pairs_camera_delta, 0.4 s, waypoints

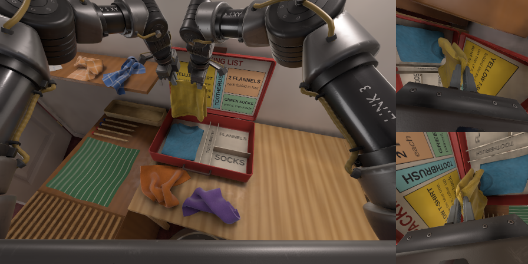R 9 -200 664, 0 32 95, -25 92 -31, 8. L -102 -222 682, 15 35 92, 23 -92 32, 7. Base. Head 0 52. Camera 687, 0 -62 -79

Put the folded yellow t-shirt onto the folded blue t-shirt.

R: position x=+1 y=+13 z=+21 rotation rx=-0.4 ry=-0.3 rz=+0.3 grip=-1 | L: position x=+0 y=+13 z=+21 rotation rx=-0.5 ry=+0.0 rz=+0.0 grip=-1 | base forward=+0 left=+0 turn_left=+0.0
